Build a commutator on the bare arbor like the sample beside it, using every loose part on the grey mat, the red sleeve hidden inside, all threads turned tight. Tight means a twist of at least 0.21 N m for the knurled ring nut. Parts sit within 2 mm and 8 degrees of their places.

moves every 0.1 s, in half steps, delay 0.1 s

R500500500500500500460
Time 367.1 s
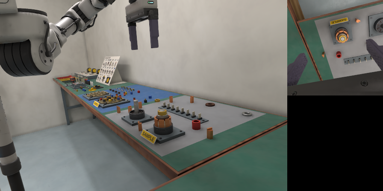C513 R502500403501600500449501586110e439462464

R504496501500500500460
R508492503500500500460
R532506514500494500500
R566530528500484500460
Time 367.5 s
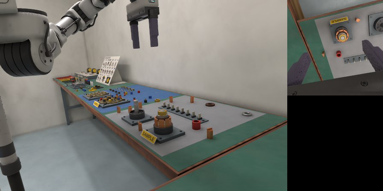C513 R503499404501600500449501586089e439462464

R588556539500472500464
R594576542500462500500
R590590539500456498500
R585598536502450498500
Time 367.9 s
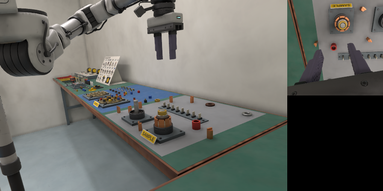C513 R521512411500600499431500573046e447465463

R577606533502448498500
R570610531500446498500
R560616527500448498500
R551622524500452498500
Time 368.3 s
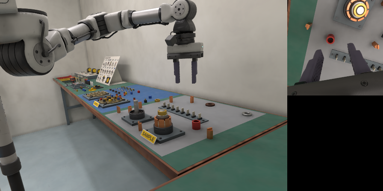C513 R537535418500600500409500542046e458472462

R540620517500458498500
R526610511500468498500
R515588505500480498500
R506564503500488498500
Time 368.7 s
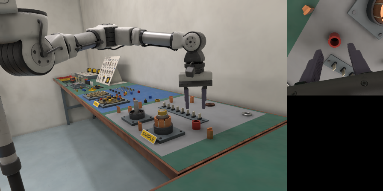C513 R544559421500600500401500516046e465484462

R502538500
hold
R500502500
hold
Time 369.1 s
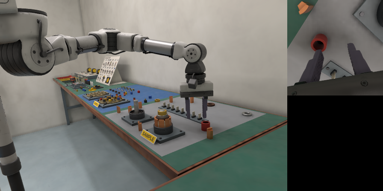C513 R545566421501600500401501512046e467488462

hold
R500498500
R504492499500498500500
R511486494500490500500
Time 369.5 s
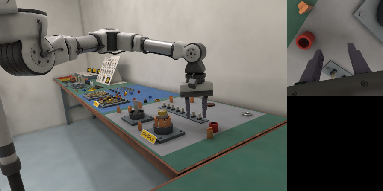C513 R545566421501600500401501512046e466488462

R532486483500470500500
R550490473500450500500
R552504471500446500500
R543516475502454500500
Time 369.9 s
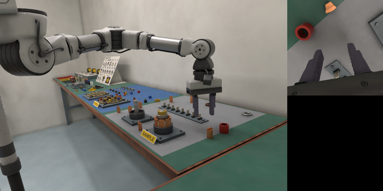C513 R553563417500600500401500487046e472487458

R527520485500472500500
R513516494500488500500
R504510499500496498500
hold
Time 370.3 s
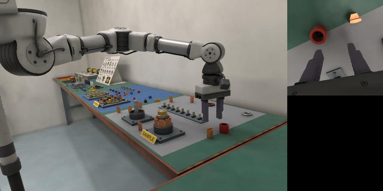C513 R558567415500600500405500469046e479489454

R498500500500500500500
hold
hold
R502494498500496500500
R507488497500490500500
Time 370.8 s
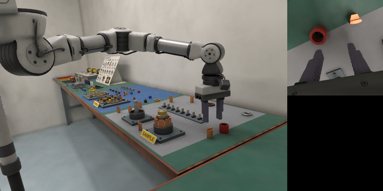C513 R557567415500600500405500468046e479490454

R521486488500474500500
R534488482500460500500
R536500480500458500500
R530510483500464500500
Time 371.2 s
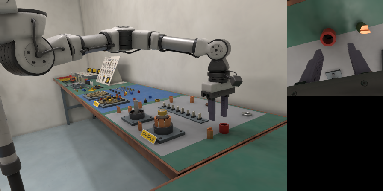C513 R563565412500600500414500449046e482489451

R518516489500478498500
R507514495500490498500
hold
R500502500
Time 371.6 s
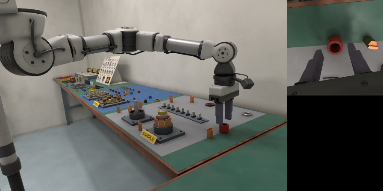C513 R566568410500600500422500437046e486490448

R500500500500500500500
hold
R500500500500496500500
R500504500500478500500
R500510500500462500500
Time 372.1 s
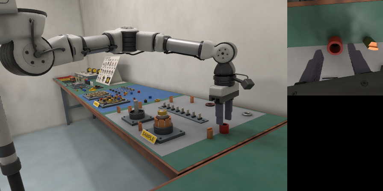C513 R566568410500600500424500435046e486490448

R500526500500472500500
R500538500500490500494
R500528500
R500512500
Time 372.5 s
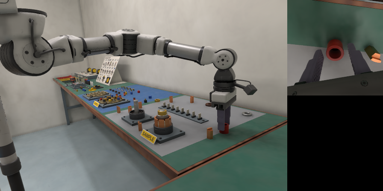C513 R566574410500600500436500423046e487493448

hold
R500500500500500500494
hold
R500498500500500500494
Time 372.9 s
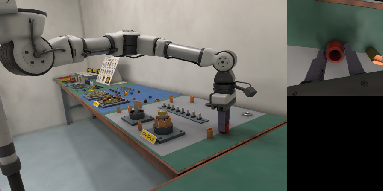C513 R566574410500600500436500423034e487493447

hold
R500500500500500500494
hold
R500500500
R500492500
R498480500
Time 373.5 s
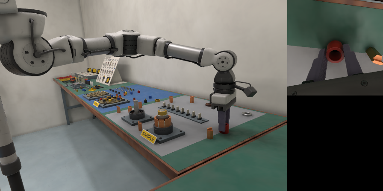C513 R566574410500600500436500423030e487493447

R491460504
R479442512
R454426530
R427422545
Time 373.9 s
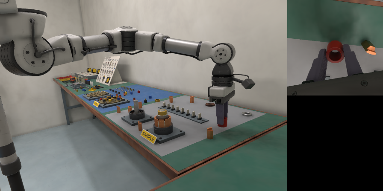C513 R564566411500600501436501423030e484489449

R408428558
R399440563
R394452566
R390460567
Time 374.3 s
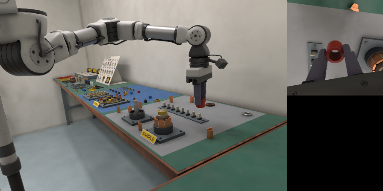C513 R546551422501600501436501423030e465478461

R388468569
R387474571
R387480571
R385486570
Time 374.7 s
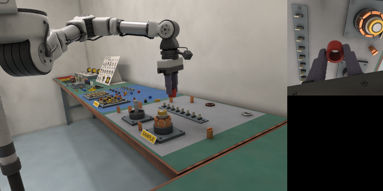C513 R523544437501600501436501423030e439472468

R385496570
R390506569
R404522558
R427532545
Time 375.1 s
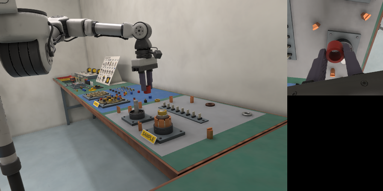C513 R499542452501600501436501423030e410471468

R456534527
R482526511
R495514503
hold
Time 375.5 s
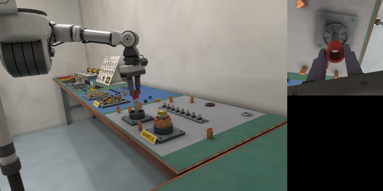C513 R488549458501600501436501423030e399474467

hold
hold
R500504500
R500510500
R500512500
